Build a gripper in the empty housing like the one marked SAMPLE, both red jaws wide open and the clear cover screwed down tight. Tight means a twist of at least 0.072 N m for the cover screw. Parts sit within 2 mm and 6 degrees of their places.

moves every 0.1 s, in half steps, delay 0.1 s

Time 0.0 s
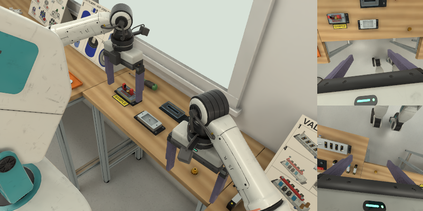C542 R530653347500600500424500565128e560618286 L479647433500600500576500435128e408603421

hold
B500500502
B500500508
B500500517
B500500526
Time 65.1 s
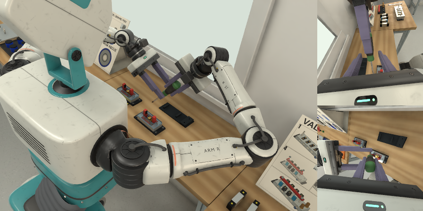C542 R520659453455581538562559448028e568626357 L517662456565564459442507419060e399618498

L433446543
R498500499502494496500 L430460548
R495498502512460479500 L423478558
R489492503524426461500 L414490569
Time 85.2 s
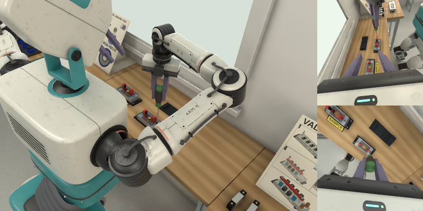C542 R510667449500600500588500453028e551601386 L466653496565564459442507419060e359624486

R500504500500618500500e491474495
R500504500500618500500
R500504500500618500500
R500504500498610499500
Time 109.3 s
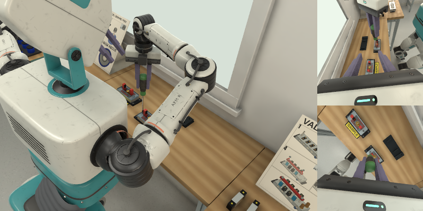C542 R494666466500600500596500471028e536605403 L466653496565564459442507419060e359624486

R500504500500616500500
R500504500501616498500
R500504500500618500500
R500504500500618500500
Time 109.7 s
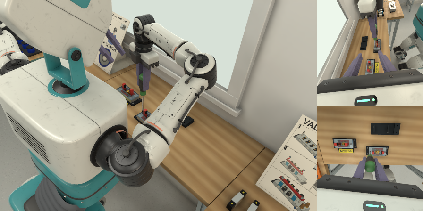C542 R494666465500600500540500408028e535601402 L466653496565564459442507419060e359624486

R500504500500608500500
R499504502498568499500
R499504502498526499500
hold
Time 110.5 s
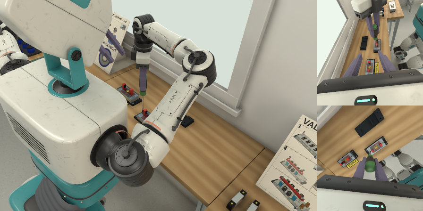C542 R494666466500600500516500401028e534600402 L466653496565564459442507419060e359624486

R500494500500388500500
R500500500500382500500
R500500500500382500500
R500500500499382502500
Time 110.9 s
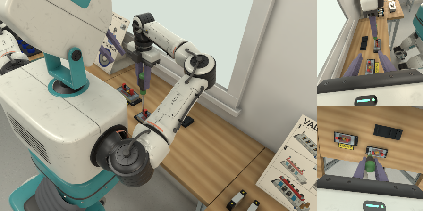C542 R494665465501600500585499448028e535604403 L466653496565564459442507419060e359624486

R502500501499382502500
R500500500500382500500
R500500500502380501500
R500500500500380500500
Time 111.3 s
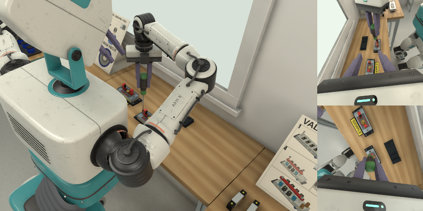C542 R494665465500600500594500534028e536607404 L466653496565564459442507419060e359624486

R502500501500382500500
R500500500500382500500
R500500500500382500500
R500500500500382500500
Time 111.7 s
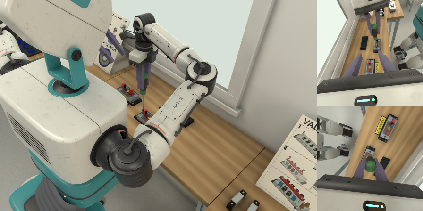C542 R494665466500600500533500595028e536610404 L466653496565564459442507419060e359624486

R499498502500380500500
R500498500498380499500
R500500500498382499500
R498500499500382500500
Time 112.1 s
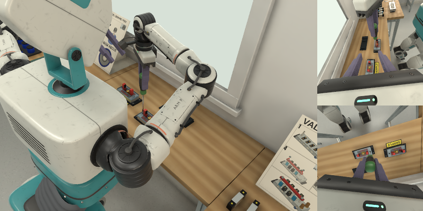C542 R494665466500600500447500585028e536612405 L466653496565564459442507419060e359624486

R500500500500382500500
R500500500500382500500
R500502500500388500500
R500506500500430500500
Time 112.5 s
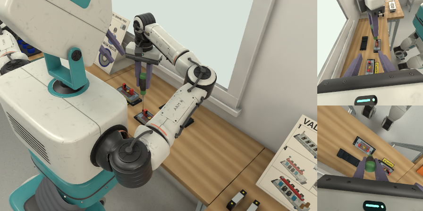C542 R494665466500600500401500514028e536614405 L466653496565564459442507419060e359624486

R500510500500484500500
R500508500500544500500
R500504500500592500500
R500504500500612500500
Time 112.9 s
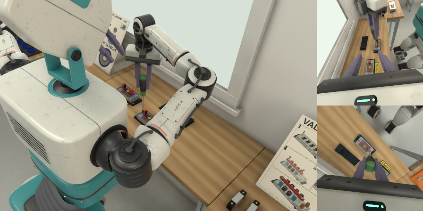C542 R494666466500600500407500537028e536614405 L466653496565564459442507419060e359624486

R500504500500616500500
R500504500500618500500
R500504500500620500500
R502504501500618500500
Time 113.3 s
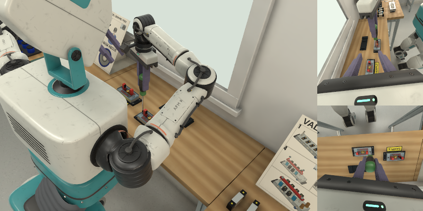C542 R494666466500600500468500595028e536612405 L466653496565564459442507419060e359624486

R502504501500618500500
R500504500500618500500e501484494
R500504500500618500500
R500504500500618500500
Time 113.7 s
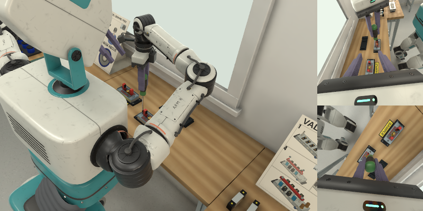C542 R494667466500600500552500586028e536609404 L466653496565564459442507419060e359624486

R500504500500618500500
R500504500501618498500
R500504500501618498500
R500504500500618500500
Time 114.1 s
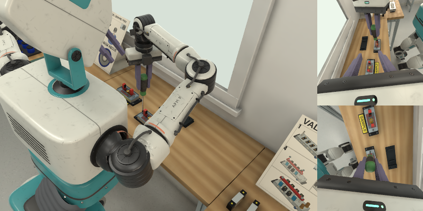C542 R494667466500600500599500515028e536607404 L466653496565564459442507419060e359624486

R500504500500618500500
R500504500500618500500
R500504500501618498500
R500504500501618498500
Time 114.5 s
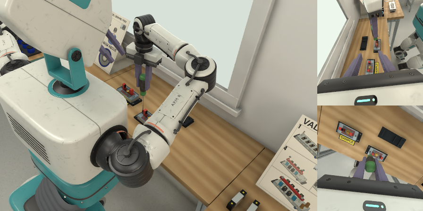C542 R494667465500600500575500434028e535604403 L466653496565564459442507419060e359624486

R500504500500618500500
R500504500500618500500
R500504500500610500500
R500504500500570500500
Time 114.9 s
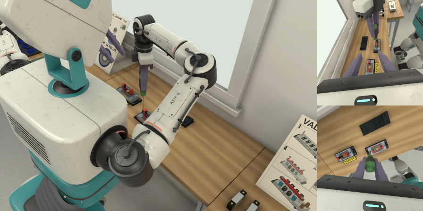C542 R494667465500600500500500400028e535601402 L466653496565564459442507419060e359624486

R500504500500526500500
hold
hold
R500498500500464500500
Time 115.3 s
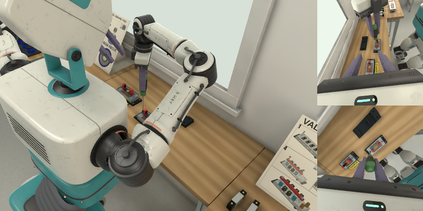C542 R494667465500600500489500401028e535600402 L466653496565564459442507419060e359624486

R500492500500426500500
R500490500500402500500
R500496500500388500500
R500500500500382500500
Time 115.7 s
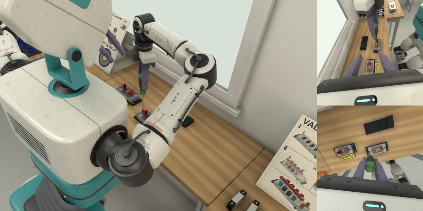C542 R494665465500600500555500416028e535603403 L466653496565564459442507419060e359624486

R500500500500382500500
R500498500500382500500
R500500500500382500500
R500500500500382500500
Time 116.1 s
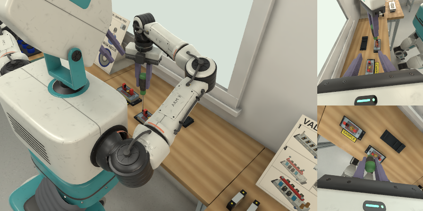C542 R494665466500600500599500490028e536606404 L466653496565564459442507419060e359624486

R500500500500382500500
R500500500500380500500
R502500501500380500500
R500500500500382500500
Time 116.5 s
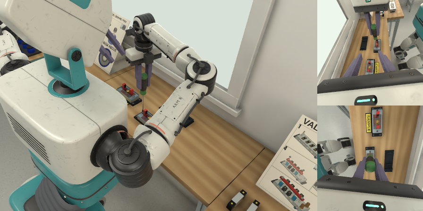C542 R494665466500600500570500572028e536609404 L466653496565564459442507419060e359624486

R500500500500382500500
R500500500500382500500
R502498501500382500500
R500500500498380499500
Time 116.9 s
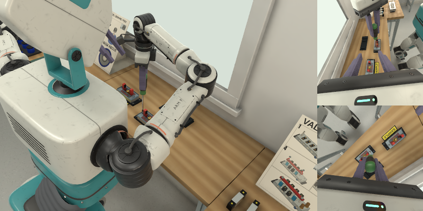C542 R494665466500600501489499599028e537611405 L466653496565564459442507419060e359624486

R500500500498380499500
R499500502500382500500
R500500500500382500500
R500500500500382500500
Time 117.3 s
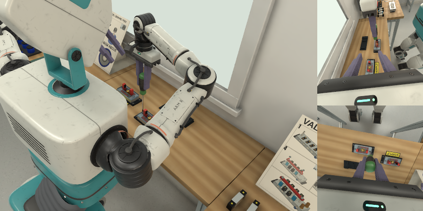C542 R494665466500600500415500553028e536613405 L466653496565564459442507419060e359624486

R498500499500390500500
R498506499500430500500
R500512500500482500500
R502508501500544500500
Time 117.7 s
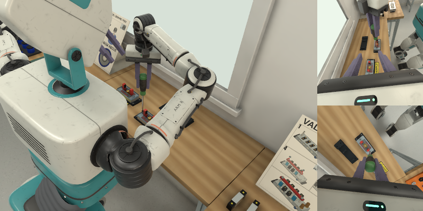C542 R494667466500600500400500505028e536615405 L466653496565564459442507419060e359624486

R500504500500592500500
R500504500500614500500
R502504501500618500500
R502504501500618500500
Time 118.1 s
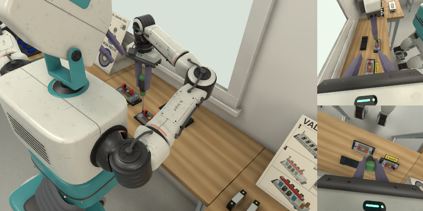C542 R494667466500600500431500572028e536613405 L466653496565564459442507419060e359624486

R500504500500618500500
R500504500500618500500
R501504498500618500500
R500504500500618500500
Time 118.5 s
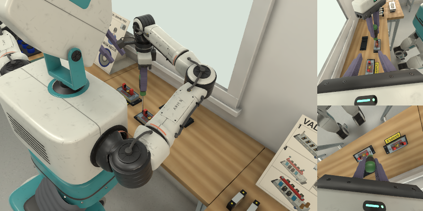C542 R494667466500600500511500599028e536612405 L466653496565564459442507419060e359624486

R500504500500618500500
R500504500500618500500
R500504500500618500500
R500504500500618500500e501484494
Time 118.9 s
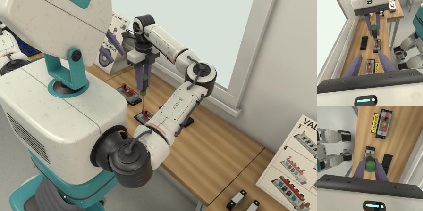C542 R494667466500600500583500556028e536610404 L466653496565564459442507419060e359624486

R500504500500618500500
R500504500500618500500
R500504500500618500500
R500504500501618498500
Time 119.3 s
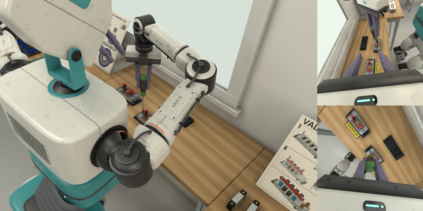C542 R494667465500600500596500472028e536607404 L466653496565564459442507419060e359624486

R498504499501618498500
R500504500500618500500
R502504501500620500500
R499504502500620500500
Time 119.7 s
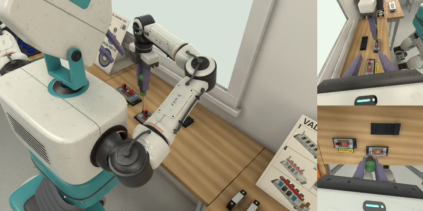C542 R494667465500600500540500408028e536604403 L466653496565564459442507419060e359624486

R499504502500610500500
R500504500500568500500
R500504500500526500500
hold
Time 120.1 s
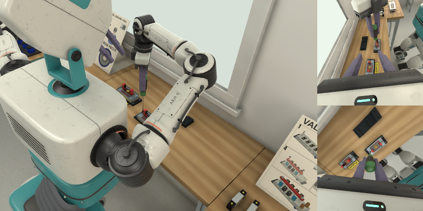C542 R494667465500600500489500401028e535601402 L466653496565564459442507419060e359624486

hold
R500498500500464500500
R500492500500426500500
R500490500500402500500
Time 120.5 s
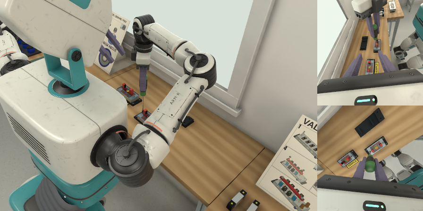C542 R494666466500600500516500401028e535602403 L466653496565564459442507419060e359624486

R500494500500388500500
R500500500500382500500
R500500500500382500500
R501500498500382500500
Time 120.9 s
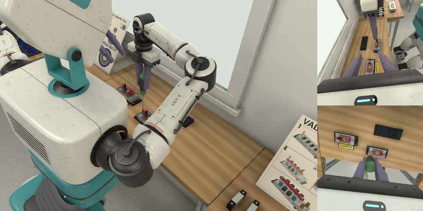C542 R494666465500600500585500448028e536605403 L466653496565564459442507419060e359624486

R500500500500382500500
R502500501500382500500
R500500500500380500500
R500500500500380500500
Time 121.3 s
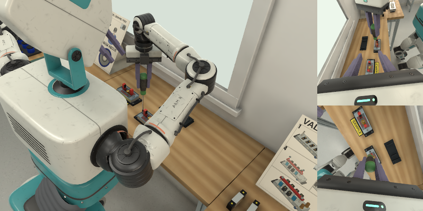C542 R494666465500600500594500534028e536608404 L466653496565564459442507419060e359624486

R500498500500382500500
R502500501499382502500
R500500500499382502500
R500500500500382500500
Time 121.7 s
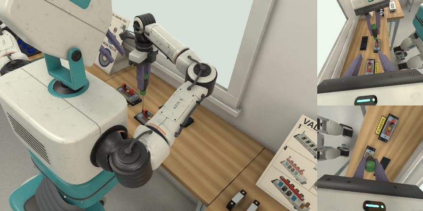C542 R494665466499600500533500594028e537611404 L466653496565564459442507419060e359624486

R500500500501380498500
R499500502500380500500
R499500502500382500500
R500500500500382500500
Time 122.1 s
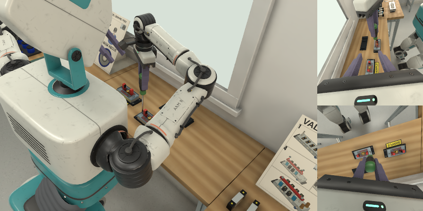C542 R494666466500600500447500585028e536613405 L466653496565564459442507419060e359624486

R501500498498380499500
R500500500498380499500
R497500501500390500500
R498506499500432500500
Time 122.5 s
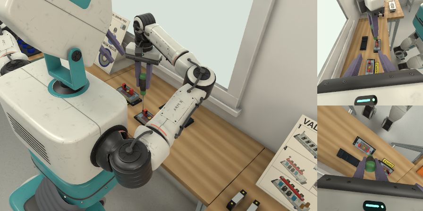C542 R494666466500600500401500514028e536614406 L466653496565564459442507419060e359624486

R500510500500482500500
R502508501500542500500
R500504500500586500500
R501504498500606500500
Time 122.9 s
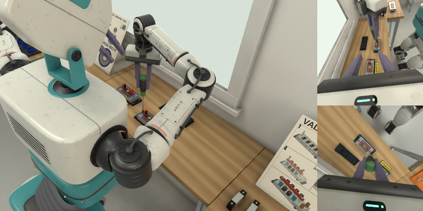C542 R494667466500600500406500535028e536615406 L466653496565564459442507419060e359624486

R500504500500610500500
R500504500500612500500
R500504500500612500500
R501504498500612500500
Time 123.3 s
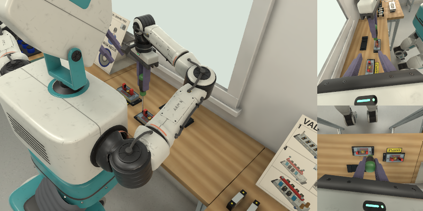C542 R494667466500600500461500592028e536613405 L466653496565564459442507419060e359624486

R501504498500612500500
R500504500500612500500
R500504500500612500500
R500504500500612500500
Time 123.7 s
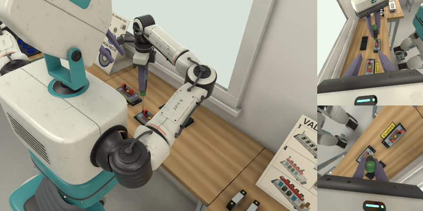C542 R494667466500600500542500591028e536612405 L466653496565564459442507419060e359624486

R500504500500612500500
R500504500500612500500
R500504500500612500500
R500504500500610500500
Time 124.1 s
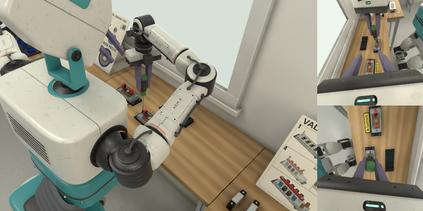C542 R494667465500600500595500531028e536610404 L466653496565564459442507419060e359624486

R500504500500604500500
R500504500500568500500
hold
hold
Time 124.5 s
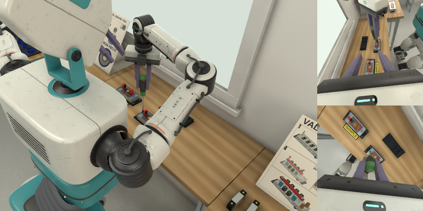C542 R494667465501600500599499484028e536608404 L466653496565564459442507419060e359624486

hold
R502458501 L535502474
R507418499502506505500 L569504445e530488516
R537424491511520526500 L582504429
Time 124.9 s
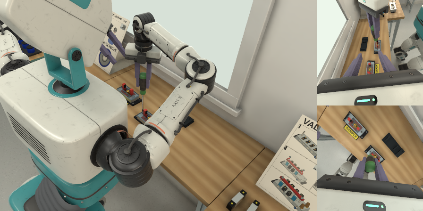C542 R494658466499600500598501482028e536605403 L474653491565564459442507419060e362623488

R569478483520534547500 L581504431
R587506475523542558500 L584508434
R584510464522546555500 L582504433
R576514453521546548500e588574348 L578502433
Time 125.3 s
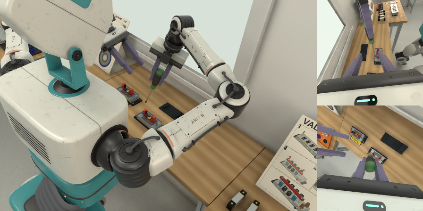C542 R511656460465591522581541458028e561617378 L491654476565564459442506419060e374621493

R568518451519542540500e560562353 L578502433
R542514469511526526500e529538406 L580506434
R514506487 L575506438
R500500500 L545502463
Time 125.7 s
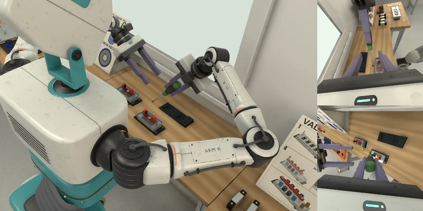C542 R520659453454580539561560448028e569626357 L508655461565564459442507419060e390618497

hold
hold
L499500502
L503504499
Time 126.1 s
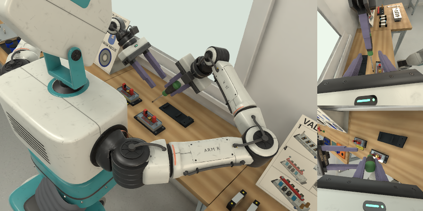C542 R520659453454580538561560448028e568626357 L510655460565564459442507419060e392618497

L517518489
L534532480
L541540475
L538538477
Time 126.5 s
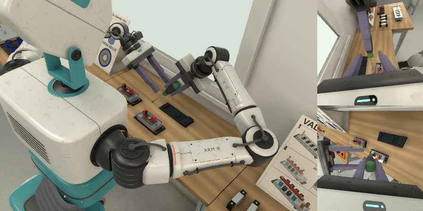C542 R520659453454580538561560448028e568625357 L516661456565564459442507419060e399619498

L523524487
L507508495
hold
L498498499500500500460
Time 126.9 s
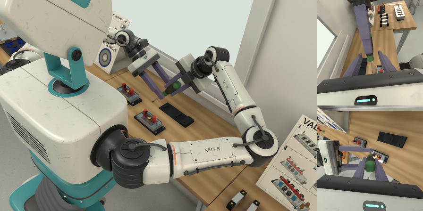C542 R520659453454580538561560448028e568625357 L519664454565564459442507419060e402620498

L499498502500500500460
L500500500500500500460
L500500500
hold
L500500500500500500462
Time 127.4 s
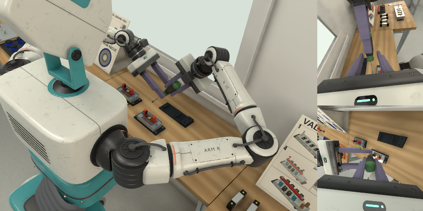C542 R520659453454580538561560448028e568626357 L519664454565564459442507419029e402620498

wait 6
R499500502500500500526
hold
hold
hold
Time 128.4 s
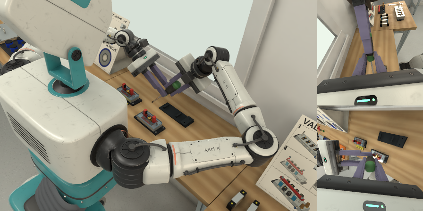C542 R520659453454580538562560448028e568626357 L519664454565564459442507419027e402620498

hold
hold
R501500498
hold
